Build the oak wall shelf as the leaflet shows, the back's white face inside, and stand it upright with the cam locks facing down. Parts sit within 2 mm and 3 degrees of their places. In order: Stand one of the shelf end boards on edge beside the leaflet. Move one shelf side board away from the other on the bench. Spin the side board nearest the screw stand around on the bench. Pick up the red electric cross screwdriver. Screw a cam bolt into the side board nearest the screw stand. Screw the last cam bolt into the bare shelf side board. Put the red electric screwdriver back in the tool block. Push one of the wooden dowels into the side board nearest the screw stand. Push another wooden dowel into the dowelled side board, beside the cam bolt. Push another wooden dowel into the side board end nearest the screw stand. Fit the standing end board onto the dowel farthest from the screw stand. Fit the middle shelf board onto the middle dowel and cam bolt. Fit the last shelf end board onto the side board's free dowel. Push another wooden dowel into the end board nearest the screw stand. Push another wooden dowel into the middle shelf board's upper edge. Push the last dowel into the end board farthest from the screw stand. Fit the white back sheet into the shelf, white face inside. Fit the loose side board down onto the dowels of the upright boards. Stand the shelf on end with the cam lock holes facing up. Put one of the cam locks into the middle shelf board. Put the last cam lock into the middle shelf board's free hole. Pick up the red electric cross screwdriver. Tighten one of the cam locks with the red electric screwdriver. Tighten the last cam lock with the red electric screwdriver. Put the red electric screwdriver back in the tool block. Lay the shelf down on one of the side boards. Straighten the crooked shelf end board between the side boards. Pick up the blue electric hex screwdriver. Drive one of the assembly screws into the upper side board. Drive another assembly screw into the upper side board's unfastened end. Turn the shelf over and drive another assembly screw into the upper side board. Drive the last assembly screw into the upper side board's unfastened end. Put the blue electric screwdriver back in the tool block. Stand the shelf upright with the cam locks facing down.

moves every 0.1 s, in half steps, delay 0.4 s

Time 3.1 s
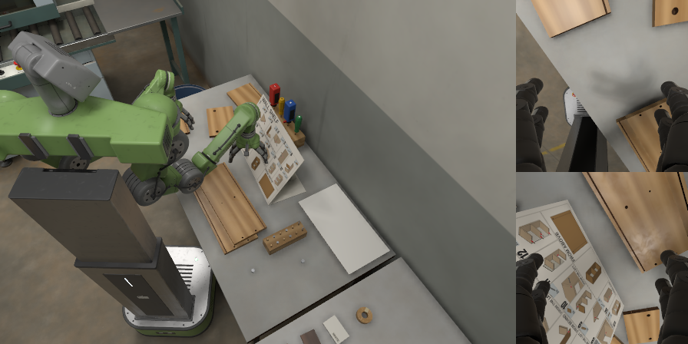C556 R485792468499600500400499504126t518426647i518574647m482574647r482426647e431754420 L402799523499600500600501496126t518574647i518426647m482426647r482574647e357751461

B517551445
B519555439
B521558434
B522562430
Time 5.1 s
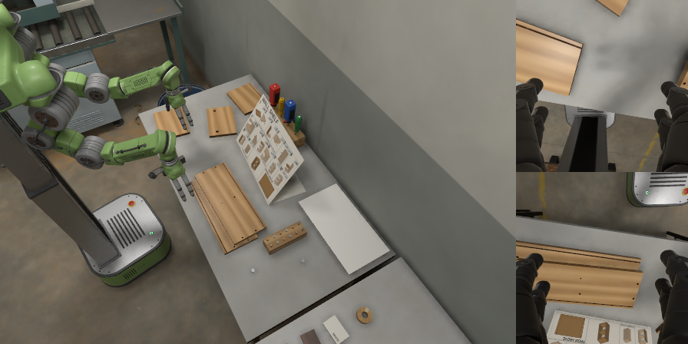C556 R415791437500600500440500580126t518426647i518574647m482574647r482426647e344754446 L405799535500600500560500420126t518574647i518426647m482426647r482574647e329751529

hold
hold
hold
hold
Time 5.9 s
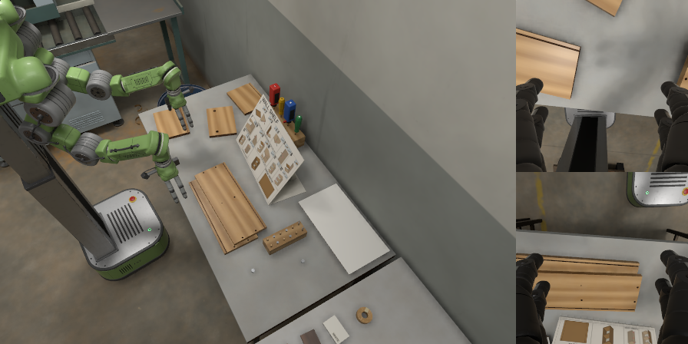C556 R410792436500600500445500583126t518426647i518574647m482574647r482426647e339754451 L405799535500600500555501417126t518574647i518426647m482426647r482574647e330751535

hold
hold
L498498506502498498500
L502498520506496496500
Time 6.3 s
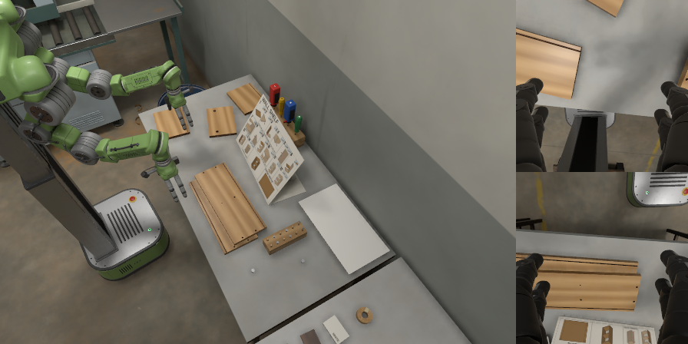C556 R410791436500600500445500583126t518426647i518574647m482574647r482426647e339754451 L405799536500600500555500417126t518574647i518426647m482426647r482574647e330751535

L508496534510492494500
L517492550516486490500
L523488568524482484500e500498506
L527484584530478480500e498498508
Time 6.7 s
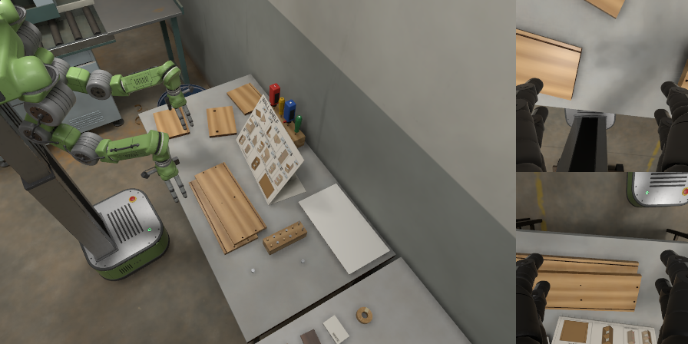C556 R410791436500600500445500583126t518426647i518574647m482574647r482426647e339754451 L406799536501600502556501417126t518574647i518426647m482426647r482574647e329751535

L529474596532474476500e498500510
L531464610536472470500e498502512
L533450622542470464500e496500514
Re502502500 L533434630544468458500e492498514
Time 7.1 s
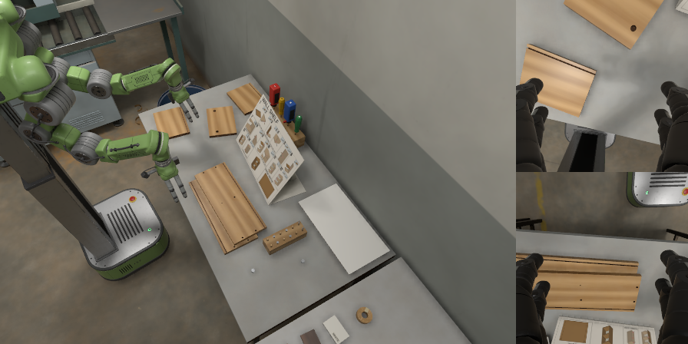C556 R410791436500600500445500583126t518426647i518574647m482574647r482426647e339754451 L410797549508598516565507424126t518574647i518426647m482426647r482574647e330752537

L533416634546470452500e494502516
L531400632547472448500e492502516
L527382626549476442500
L523366616549482438500
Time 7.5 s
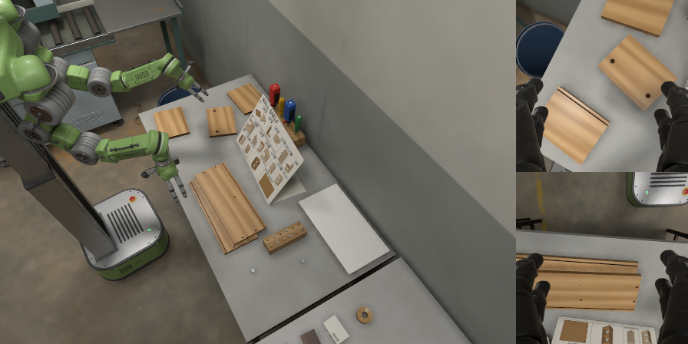C556 R410791436500600500445500583126t518426647i518574647m482574647r482426647e339754451 L418788574523587544581508442126t518574647i518426647m482426647r482574647e329751539

L519354604549488436500
L515344586549496434500
L513342562549506436500
L510346540547516440500
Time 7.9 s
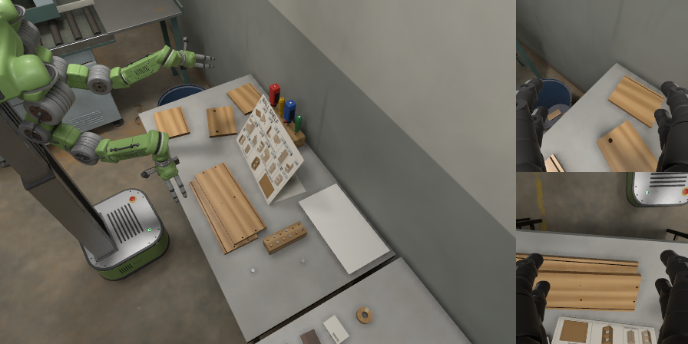C556 R410791436500600500445500583126t518426647i518574647m482574647r482426647e339754451 L426765602539553575591490459126t518574647i518426647m482426647r482574647e328751543

L508354516543526446500
L508368496540534454500
L510386478538540462500
L512408466534546472500
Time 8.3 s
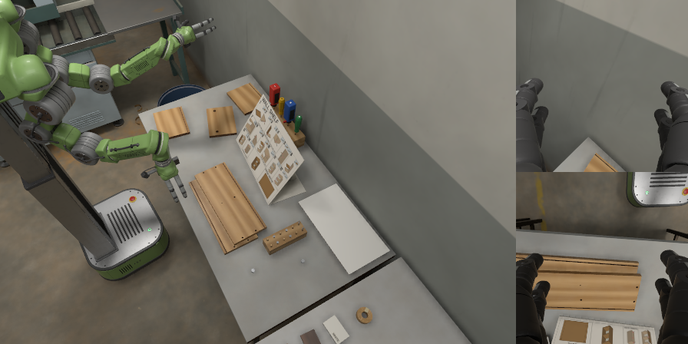C556 R410791436500600500445500583126t518426647i518574647m482574647r482426647e339754451 L430731619553504585580464452126t518574647i518426647m482426647r482574647e326754548

L514434456528550484500
L516460452522550496500
L514484452516548506500
L510504456510546514500
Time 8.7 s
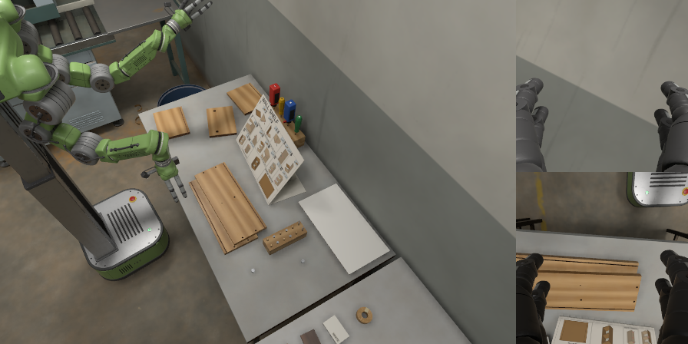C556 R410791436500600500445500583126t518426647i518574647m482574647r482426647e339754451 L434704616567464565552460424126t518574647i518426647m482426647r482574647e325757552

L506524460506542522500e466428506
L504542468500536528500
L504560482496530536500
L498564492494524536500
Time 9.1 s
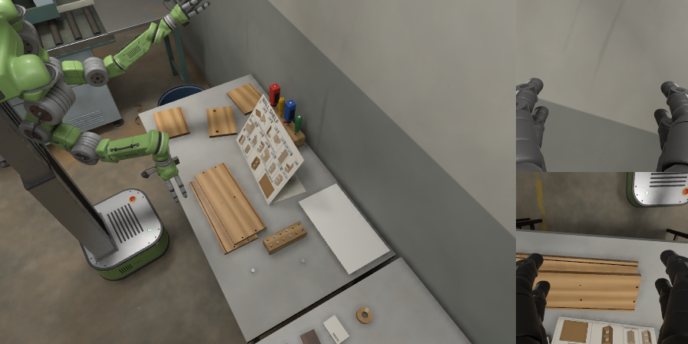C556 R410791436500600500445500583126t518426647i518574647m482574647r482426647e339754451 L438698606584457533522471407126t518574647i518426647m482426647r482574647e320751555

L492564500492516536500
L486560504490510534500
L482556508490508532500
L480552510492504528500
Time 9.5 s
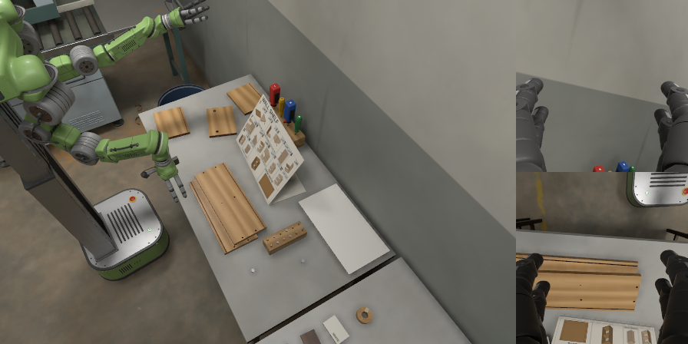C556 R410791436500600500445500583126t518426647i518574647m482574647r482426647e339754451 L440708600596476511504473404126t518574647i518426647m482426647r482574647e313736556

L482542512492500524500
L484534510494500520500
L486526510496500516500
L490516506496500510500
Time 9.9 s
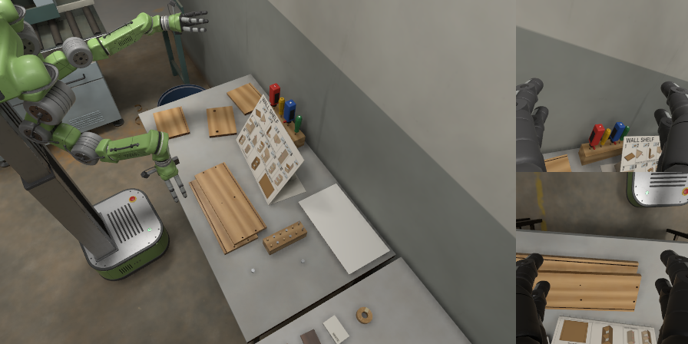C556 R410791436500600500445500583126t518426647i518574647m482574647r482426647e339754451 L438720600600498505504468405126t518574647i518426647m482426647r482574647e310727557

L494506502
L496500500500500502500
hold
hold
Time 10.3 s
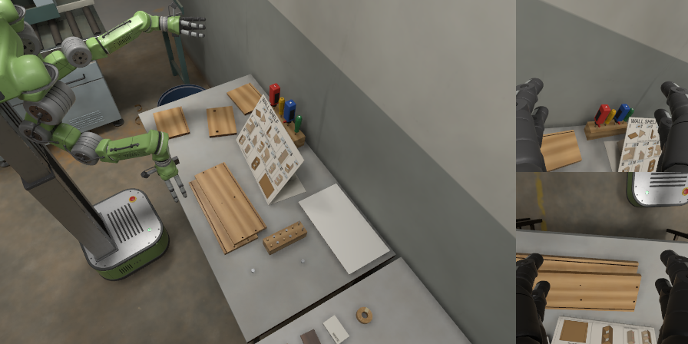C556 R410791436500600500445500583126t518426647i518574647m482574647r482426647e339754451 L435730603599514505509465407126t518574647i518426647m482426647r482574647e308727557

hold
hold
hold
L494496500
